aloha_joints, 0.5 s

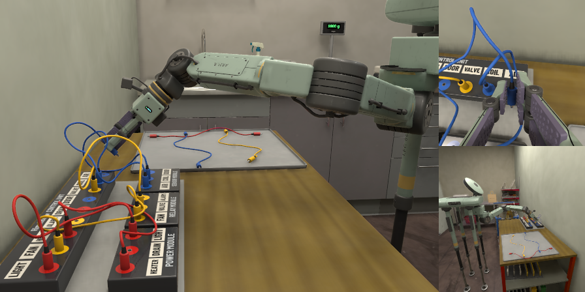R joints -45 104 88 94 116 66 -63, 937 -3 123, 72 8 -69, 11 -99 0, 13. Torso joints 612. Base. Camera 768 894 357, -9 -96 -27, -100 9 0
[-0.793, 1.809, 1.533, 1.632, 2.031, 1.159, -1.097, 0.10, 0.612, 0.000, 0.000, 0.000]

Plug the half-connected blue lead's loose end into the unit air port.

[-0.701, 1.742, 1.588, 1.450, 2.067, 1.083, -1.027, 0.10, 0.612, 0.000, 0.000, 0.000]
